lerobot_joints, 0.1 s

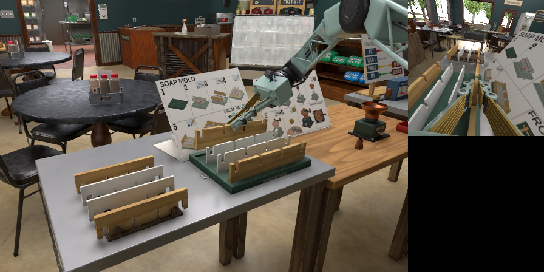R joints 26 69 55 51 93 49, 960 -170 121, 0 87 -50, 100 0 0, 11. Torso joints 146. Base. Camera 117 481 510, 78 -49 -38, -52 -85 1
{"j1.pos": 26.4, "j2.pos": 68.6, "j3.pos": 54.6, "j4.pos": 50.8, "j5.pos": 92.9, "j6.pos": 48.8, "grip.pos": 6, "t1.pos": 146.1, "forward.pos": 0.0, "left.pos": 0.0, "turn_left.pos": 0.0}

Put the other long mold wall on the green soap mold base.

{"j1.pos": 26.3, "j2.pos": 69.0, "j3.pos": 54.2, "j4.pos": 50.6, "j5.pos": 93.1, "j6.pos": 48.6, "grip.pos": 0, "t1.pos": 146.1, "forward.pos": 0.0, "left.pos": 0.0, "turn_left.pos": 0.0}
